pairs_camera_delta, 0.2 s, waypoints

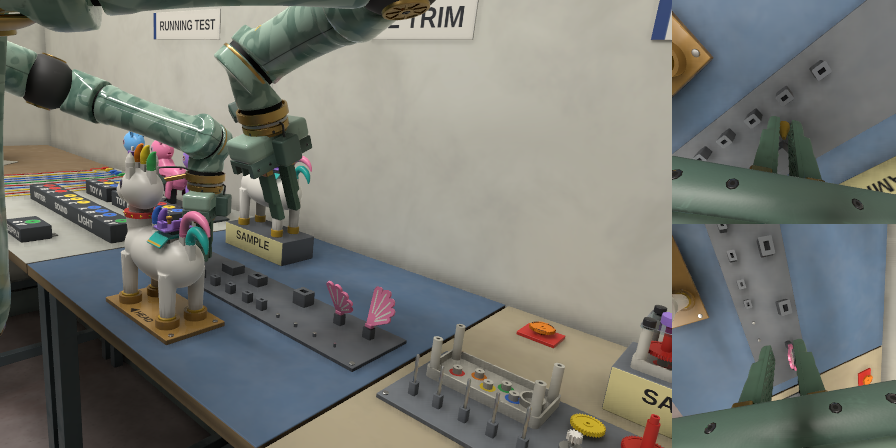R -75 -26 756, 16 86 49, 66 -46 59, 22. L -245 54 954, -8 96 26, 5 -25 97, 11. Base. Camera 355, 8 -96 -25

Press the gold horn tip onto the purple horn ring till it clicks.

R: position x=+0 y=+0 z=+0 | L: position x=-5 y=-37 z=-22 rotation rx=-0.4 ry=+3.8 rz=+1.0 grip=-11 | base forward=+0 left=+0 turn_left=+0.0
